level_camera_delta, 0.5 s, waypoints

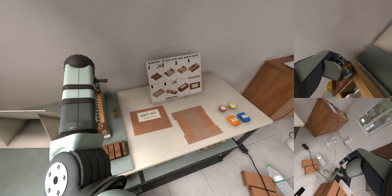R 737 468 104, 10 99 3, 93 -10 36, 6, tips 13 26 105, 13 52 106, 5 37 62, -8 34 55. L -342 571 657, -2 100 -1, 32 0 -95, 19, tips 17 -23 104, 21 -56 105, 4 -54 104, -8 -36 46. Base. Head 42 45. Camera 683, 0 71 71, 100 0 0

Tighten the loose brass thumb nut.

R500500500500500500501t501500499i500501499m500500499r500500499 L501499501500510499485t494467485i496518494m501513494r500500500 B500500500 E500500
